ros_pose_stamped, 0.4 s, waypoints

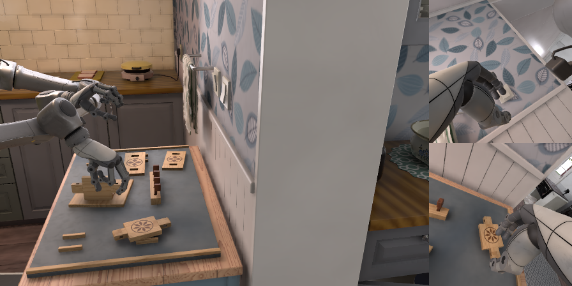R 643 -257 970, 1 1 -100, 97 -24 1, 47, tips 13 19 134, 26 82 135, 7 82 135, -11 44 71. L 636 -79 1138, 85 -23 -47, -45 13 -88, 34, tips 14 -26 134, 25 -76 135, 7 -76 135, -11 -43 72. Base. Camera 893 -1191 1467, 4 93 -37, 100 -4 0
right_pose: {position: {x: 0.6427, y: -0.2572, z: 0.9700}, orientation: {x: -0.788, y: -0.615, z: -0.008, w: 0.001}}
right_gripper: {position: 0.0469}
right_thumb: {thumb_x: 0.0134, thumb_y: 0.0191, thumb_z: 0.1342}
right_index: {index_x: 0.0261, index_y: 0.0823, index_z: 0.1352}
right_middle: {middle_x: 0.0068, middle_y: 0.0823, middle_z: 0.1351}
right_ring: {ring_x: -0.0109, ring_y: 0.0436, ring_z: 0.0714}
left_pose: {position: {x: 0.6363, y: -0.0793, z: 1.1377}, orientation: {x: -0.520, y: 0.682, z: -0.407, w: 0.314}}
left_gripper: {position: 0.0338}
left_thumb: {thumb_x: 0.0145, thumb_y: -0.0257, thumb_z: 0.1344}
left_index: {index_x: 0.0255, index_y: -0.0757, index_z: 0.1351}
left_middle: {middle_x: 0.0068, middle_y: -0.0758, middle_z: 0.1350}
left_ring: {ring_x: -0.0109, ring_y: -0.0434, ring_z: 0.0716}
base: {forward: 0.0000, left: 0.0000, turn_left: 0.000}

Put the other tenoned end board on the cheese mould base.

right_pose: {position: {x: 0.6653, y: -0.3000, z: 0.9542}, orientation: {x: -0.923, y: -0.384, z: -0.003, w: 0.000}}
right_gripper: {position: 0.0468}
right_thumb: {thumb_x: 0.0138, thumb_y: 0.0195, thumb_z: 0.1342}
right_middle: {middle_x: 0.0068, middle_y: 0.0820, middle_z: 0.1351}
right_ring: {ring_x: -0.0108, ring_y: 0.0435, ring_z: 0.0711}
left_pose: {position: {x: 0.6366, y: -0.0792, z: 1.1383}, orientation: {x: -0.520, y: 0.682, z: -0.408, w: 0.314}}
left_gripper: {position: 0.0339}
left_thumb: {thumb_x: 0.0143, thumb_y: -0.0256, thumb_z: 0.1344}
left_index: {index_x: 0.0254, index_y: -0.0753, index_z: 0.1352}
left_middle: {middle_x: 0.0067, middle_y: -0.0754, middle_z: 0.1351}
left_ring: {ring_x: -0.0109, ring_y: -0.0434, ring_z: 0.0709}
